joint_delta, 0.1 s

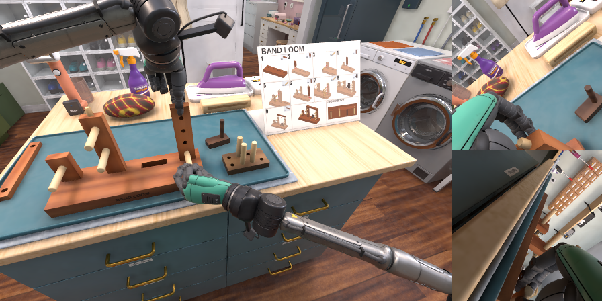R joints 40 41 -64 117 -18 -12 -24, 500 53 60, 95 30 -3, -30 96 0, 5, tips 15 38 124, 24 56 125, 7 59 125, -11 43 56, -22 42 51. L joints 109 32 -85 96 65 -91 74, 566 72 199, 0 -1 -100, -98 -21 0, 14, tips 15 -31 124, 23 -60 125, 6 -60 125, -11 -43 56, -22 -42 51. Torso joints 244. Base. Head -4 33. Camera 142 -6 417, 76 -6 -64, -7 -100 1

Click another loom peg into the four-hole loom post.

R502498499498501496500495t500502500i500499500m500499500r500500500l501499500 L499498500495502501496486t501478492i498512496m499510496r500500500l501501501 B500500500
